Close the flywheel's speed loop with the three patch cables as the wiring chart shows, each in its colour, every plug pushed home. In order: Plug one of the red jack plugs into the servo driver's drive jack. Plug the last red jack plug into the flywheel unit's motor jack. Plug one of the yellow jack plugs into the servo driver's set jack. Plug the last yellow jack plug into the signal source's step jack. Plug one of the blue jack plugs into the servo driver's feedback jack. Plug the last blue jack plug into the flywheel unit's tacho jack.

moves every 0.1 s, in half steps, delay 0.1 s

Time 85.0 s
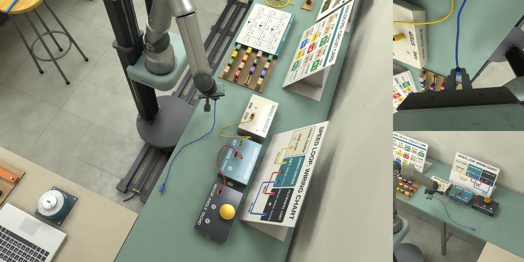C564 R523777428527592527404528501012e479658468

R503492424470478491500
R503490424470478491500
R504490422471480489500
R504490422471480489500
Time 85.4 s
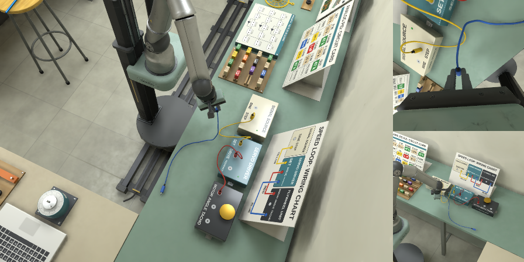C564 R524775411531594511408533479012e480658465

R503492424471478489500
R503490424471478489500
R504490422471480489500
R505490425470480491500
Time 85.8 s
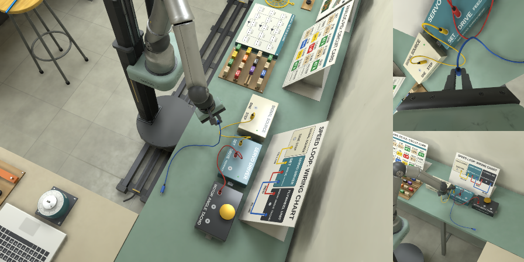C564 R525773394538592497416533457012e480660460

R505488425470480491500
R507490426471480489500
R510494428471478489500
R512498432471478489500
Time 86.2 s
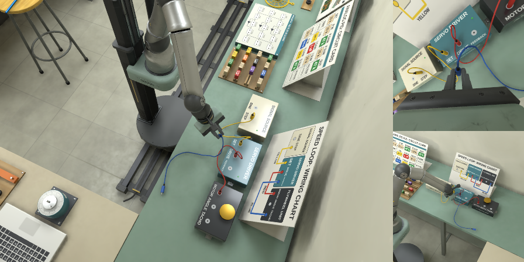C564 R526771377546587484427528438012e479662453

R516504437471480489500e500520460
R522510443471480489500
R527512446471478489500
R525512445471478489500
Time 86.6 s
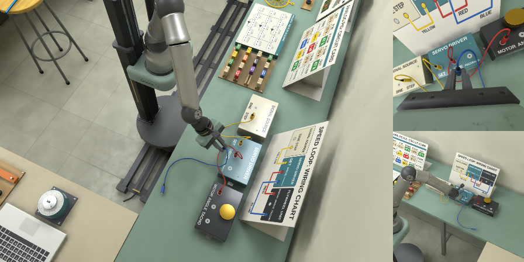C564 R530771363557579475440518422012e479667444

R522516450473480490500
R518520460477484492500
R515522472481486493500
R512522481487490494500
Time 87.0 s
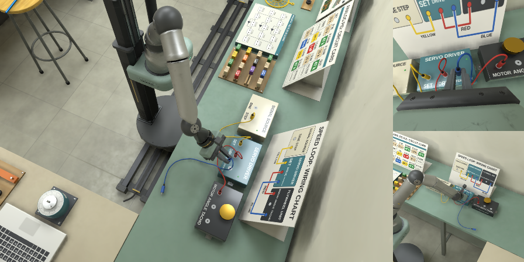C564 R535775352566569469454505412012e477673433

R507518488492494497500
R503512495496496500500
hold
R500502500498500499500
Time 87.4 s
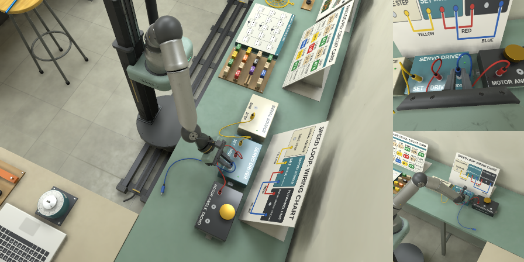C564 R537779349569565469459500409012e477677428

R500500500
hold
hold
hold
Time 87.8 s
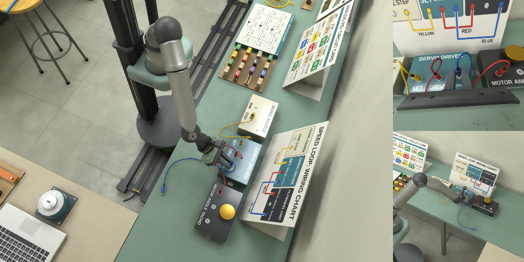C564 R537779349570564468459500409012e477677428

R500504500
R500506500
R500512500
R500514500
R500516500
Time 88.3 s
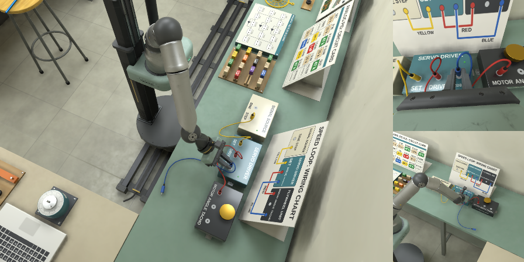C564 R537780349570564468459499409012e477678427

R500516500
R500520500
R500520500500500500500
R500520500
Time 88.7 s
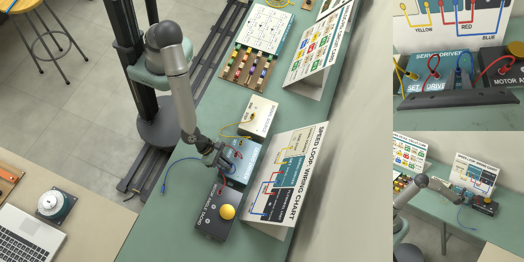C564 R537783349570564468459499409012e477679426

R500522500
hold
hold
hold
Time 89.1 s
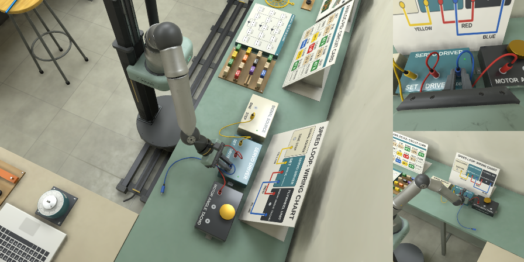C564 R537785349571563468459499409012e477680425

R500506500
R500498500
hold
R500496500
hold
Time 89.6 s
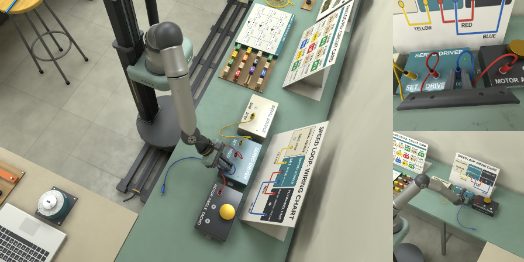C564 R537785349570564468459500409012e478680425

hold
R500496500500500500518
hold
hold
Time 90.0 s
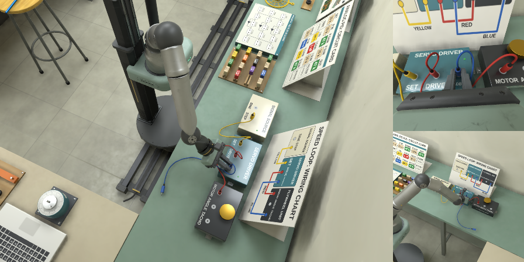C564 R537784349570564468459500409021e478680425

hold
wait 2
R493496503
R487490506
R480484509499498502500
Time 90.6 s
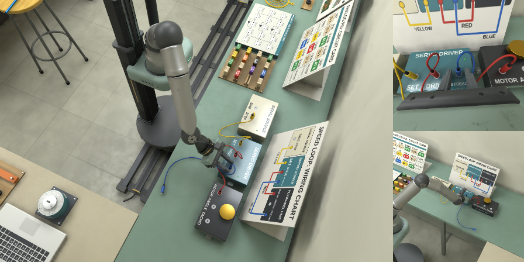C564 R536784349570564468459500409030e477679426

R474478512497494505500
R466476516495490511500
R463478517492486516500
R466482516489480521500
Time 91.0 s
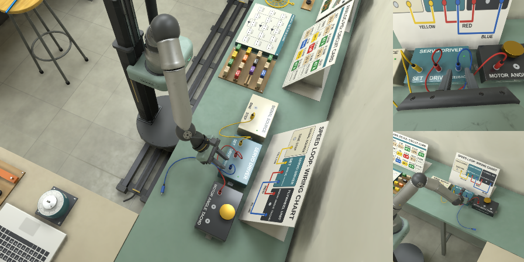C564 R530779352568567469463496407030e475675430

R467484515487478525500
R467484515487478525500
R465486514488478526500
R465488511487478527500
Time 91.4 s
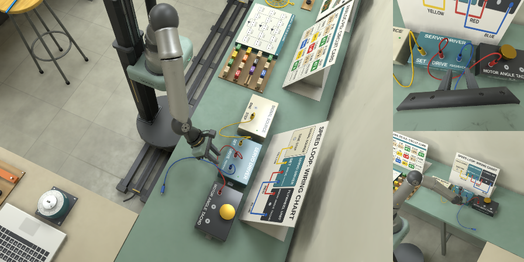C564 R523775355560575473480481404030e474670436

R464492505486478526500
R462498497488478526500
R460502492488478526500
R460502489486478526500
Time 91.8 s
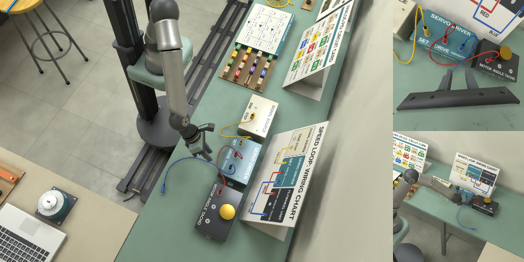C564 R515774356549583474501470405030e475667441

R460502489486478526500
R458504488488478526500
R458504488488478526500
R458504488487478525500
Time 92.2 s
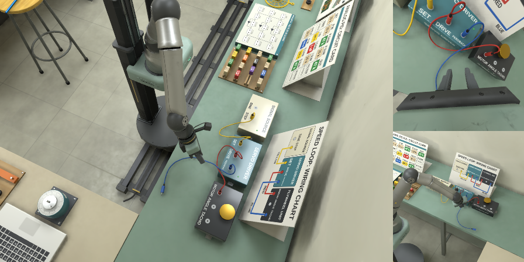C564 R506774354537589473524463410030e476667441

R461504487486476526500
R459504486487478527500
R461502487488478526500
R459502486487478525500
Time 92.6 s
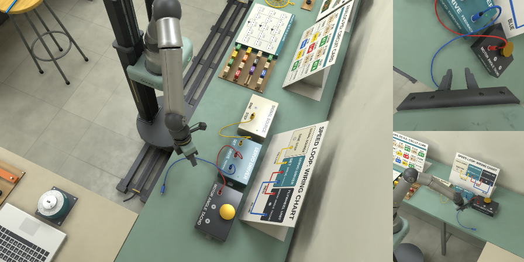C564 R497775351524592469546461420030e477667442

R459502486486478526500
R459502486486478526500
R459502486487478525500
R459502486487478525500
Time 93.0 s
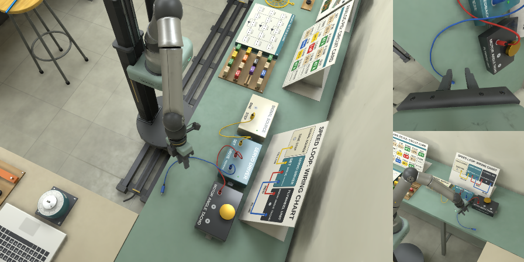C564 R488776348511592462567465434030e477667442

R459500486486478526500
R459500486486478526500
R460500484488478526500
R462502485488478526500
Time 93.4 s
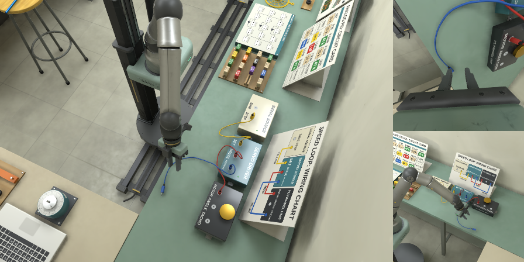C564 R478776345501589454583473450030e478667442

R464504486486478526500e496502495
R468514487486478526500e499506490
R474524488487480525500
R485532493489482521500
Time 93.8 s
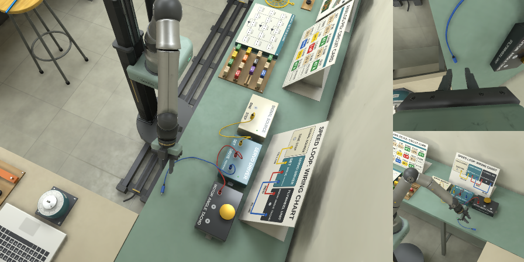C564 R470777342492583445594487468030e477668441

R492536497491484518500
R495530497493488515500
R498520499495492508500
hold
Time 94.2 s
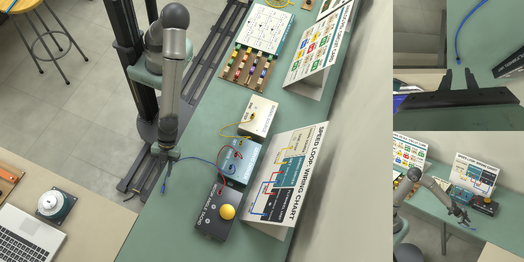C564 R468784340488578438598499480030e484672437

R498502499499500502500
R500502500
hold
hold
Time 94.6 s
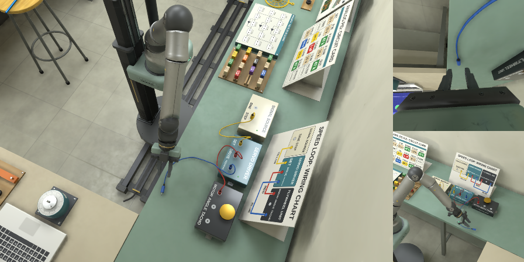C564 R468785340488577437598500482030e486673437

hold
R500504496
R498510492
R497518486
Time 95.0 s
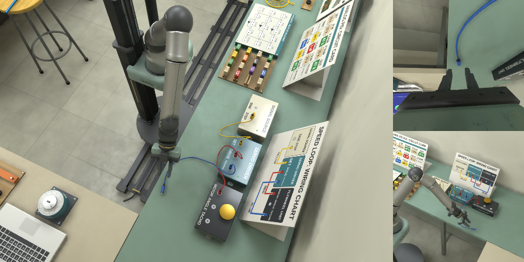C564 R468786340488577437598500481030e486674437

R497524479
R494530475
R495532473
R494530475
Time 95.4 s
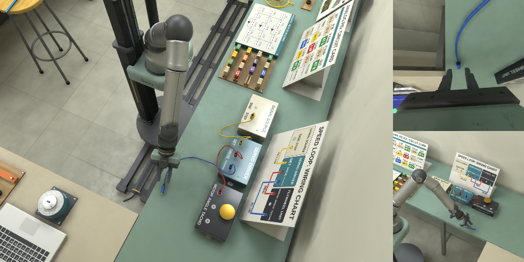C564 R467792335488577437598500481030e486678431

R496526476
R496522483
R499516487
R498510492
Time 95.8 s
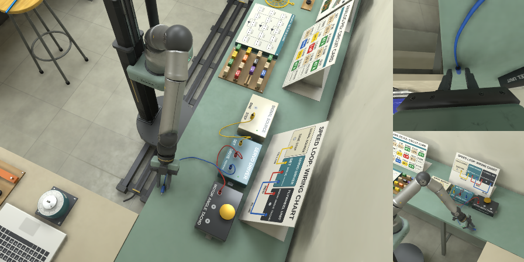C564 R466797331488577437598500481030e486683425

R499506494
R499502497
hold
R500500500500500500469
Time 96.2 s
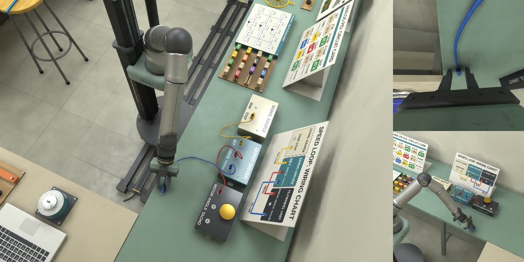C564 R466798329488577437598500481030e485684424

hold
hold
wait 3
R500494500501502498500
R500486500503504495500
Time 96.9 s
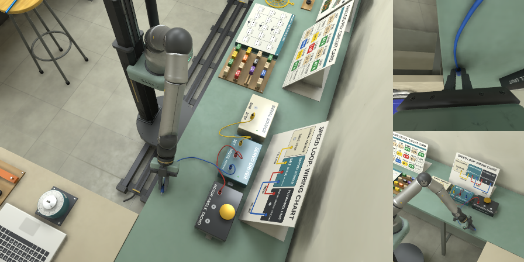C564 R466798329488577437598500481012e485684424

R502474501504508490500
R503466499506512487500
R507460497509514482500
R508458495511518479500
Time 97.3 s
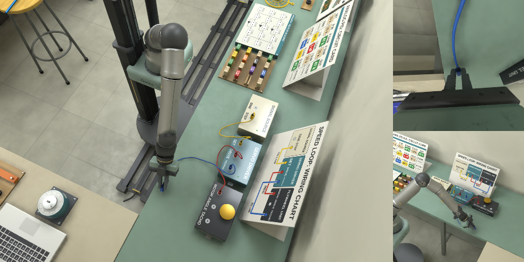C564 R467793330489579440597495475012e481680426

R510460495512522477500
R513462494513522475500
R514464492513522475500
R516466489513522475500
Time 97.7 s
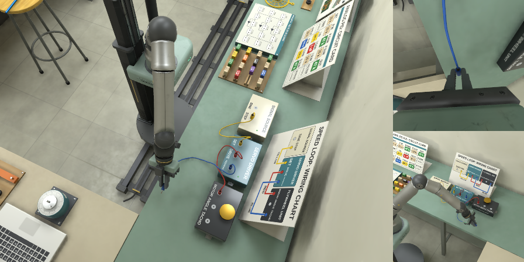C564 R469785328495586449590481460012e472676428

R523472486514522474500
R522478483514522474500
R526484481513522475500
R533486478512522474500
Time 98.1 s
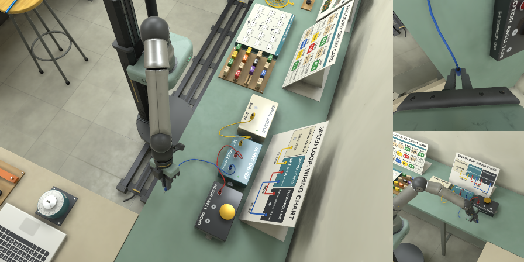C564 R473778326504591458576470443012e467676426

R532488475512522474500
R533490474514522474500
R535490475513522475500
R535488475512522474500
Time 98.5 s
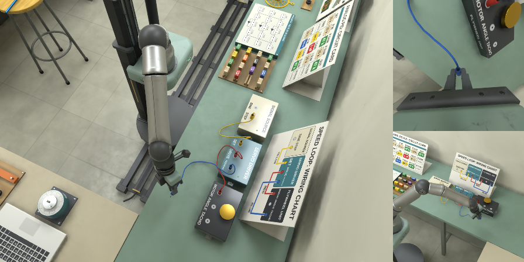C564 R481775320515593466559464428012e465681421

R535488475512524474500
R533488474514524474500
R532488475514522474500
R533488474512522474500
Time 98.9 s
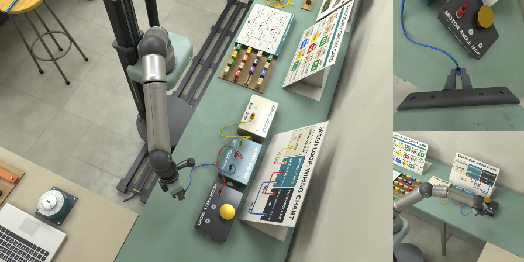C564 R488773315528592472537463415012e464687416

R535488475512522474500
R535490475513522475500
R530494474513522475500
R530500474512524474500
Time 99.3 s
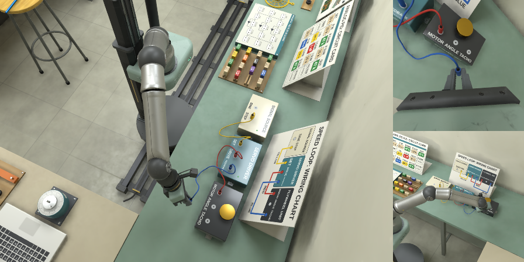C564 R496770309540588475515467407012e464693410

R529504476512524474500
R528508478513522473500
R526510478513522473500
R526510478512522474500
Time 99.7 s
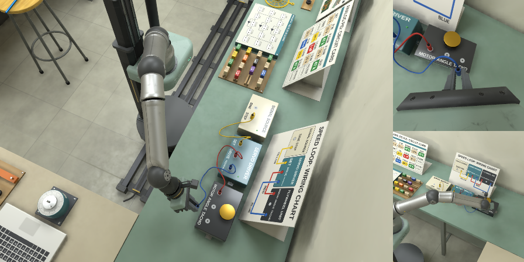C564 R502771304553581475492475403012e462701406

R528508478513524475500
R526510478513524475500
R523512479511520476500
R521518482509518478500
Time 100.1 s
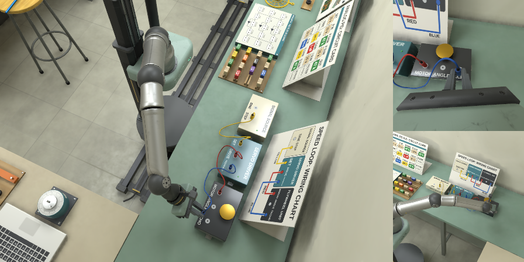C564 R508773299563573473472489405012e461707402

R519520486508514484500
R512522489505510489500
R506518494504506493500
R504510498502504497500
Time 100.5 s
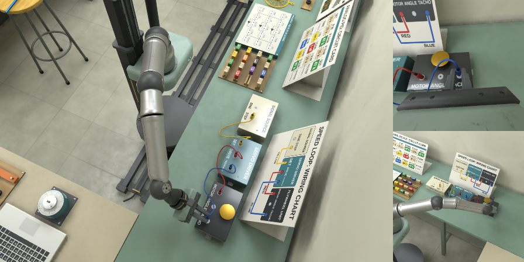C564 R512777296569566470461499408012e460713400

R503504499
R500502500
hold
hold
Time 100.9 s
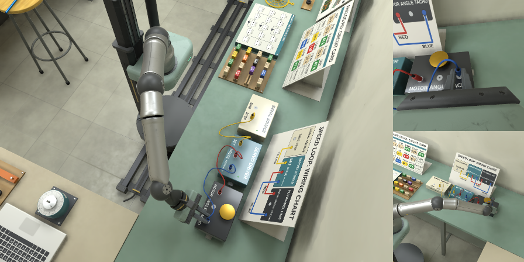C564 R513779296569565469459501409012e460714399

hold
R500502500501500498500
R500506500499500497500
R498512499
R497516501
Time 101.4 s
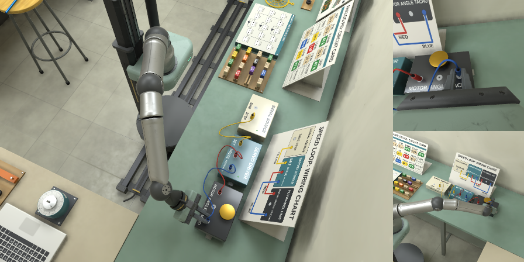C564 R513779296570564469459501409012e460714399

R500516500501500498500
R500516500
R500520500
R500522500
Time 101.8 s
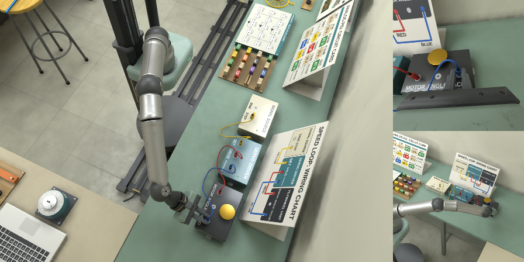C564 R512782296571564469459501409012e459716398

R500520500
R500522500
hold
hold
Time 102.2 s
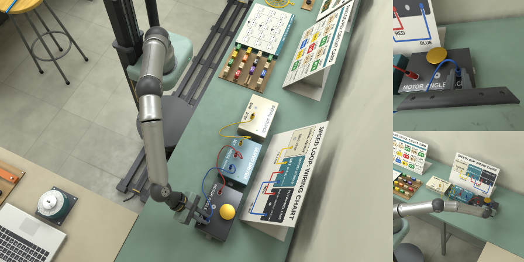C564 R512784296571563469459501409012e459717398

R500506500
R500498500
R500496500
hold
hold
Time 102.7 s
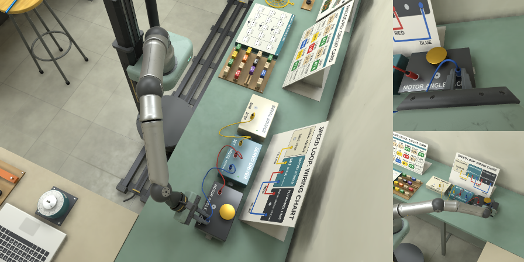C564 R513784296570564469459501409012e459717398

R500496500500500500518
hold
hold
hold
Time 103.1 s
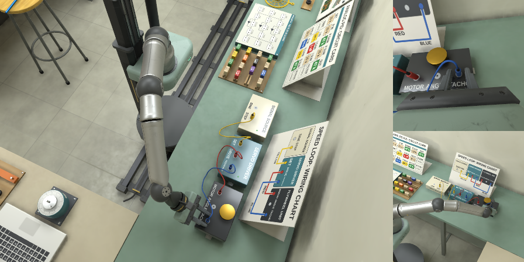C564 R513783296570564469459501409030e459717398

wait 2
R494498501
R490492505
R482482510
R475472513
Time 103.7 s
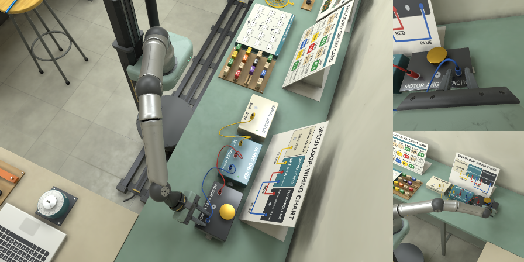C564 R511783296570564469459501409030e458715399

R467462515
R460452518
R458446518
R458444518
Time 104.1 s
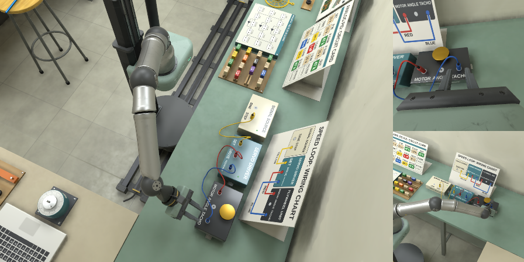C564 R504775299570564469459501409030e454707402

R463450517
R470458514
R480472509
R487482506
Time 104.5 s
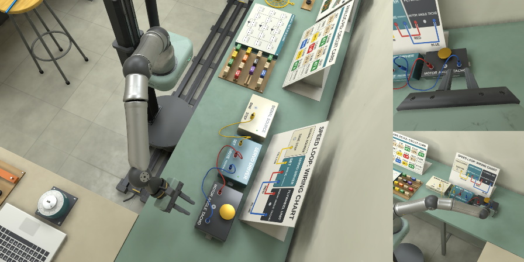C564 R496764303570564469459501409030e450698407

hold
hold
hold
hold
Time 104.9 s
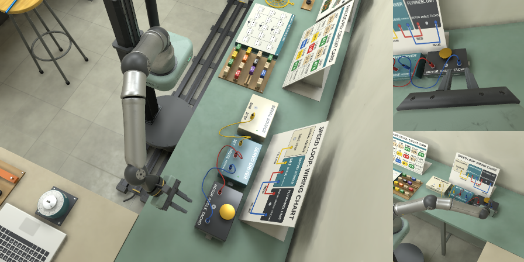C564 R495761304570564469459501409030e449697408

hold
hold
hold
hold
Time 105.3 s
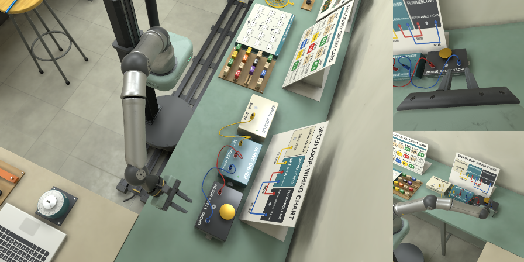C564 R495761304570564469459501409030e449697408

hold
hold
hold
hold
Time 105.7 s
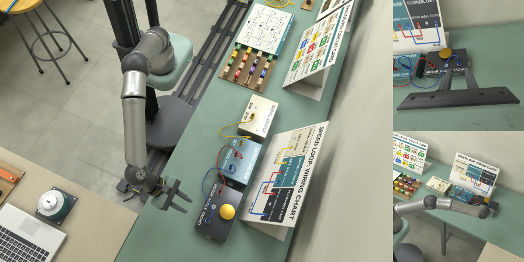C564 R495761304570564469459501409030e449697408

done
